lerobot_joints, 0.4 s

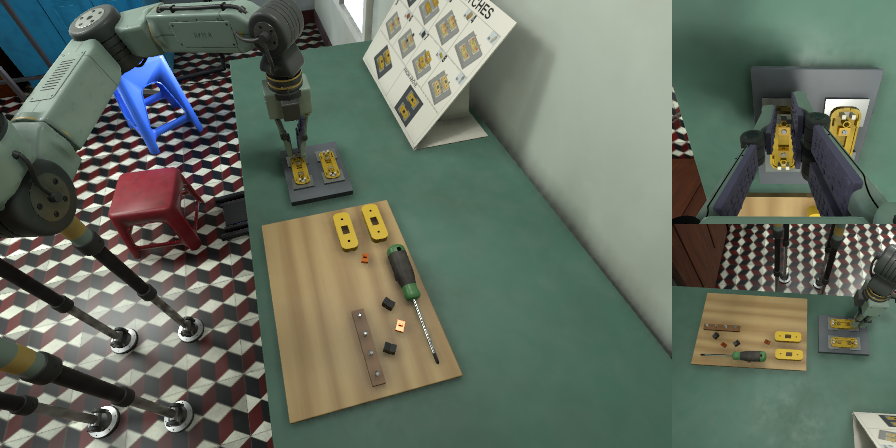R joints -86 96 78 112 -100 -99 54, 616 218 56, 0 0 -100, 99 13 0, 13. Torso joints 546. Camera 650 -358 552, 5 58 -81, 99 -11 -2
{"j1.pos": -85.9, "j2.pos": 95.6, "j3.pos": 77.6, "j4.pos": 112.5, "j5.pos": -100.0, "j6.pos": -99.2, "j7.pos": 54.2, "grip.pos": 11, "t1.pos": 546.5}

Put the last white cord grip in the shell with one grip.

{"j1.pos": -85.9, "j2.pos": 95.0, "j3.pos": 78.3, "j4.pos": 112.8, "j5.pos": -99.2, "j6.pos": -98.7, "j7.pos": 54.1, "grip.pos": 7, "t1.pos": 546.5}
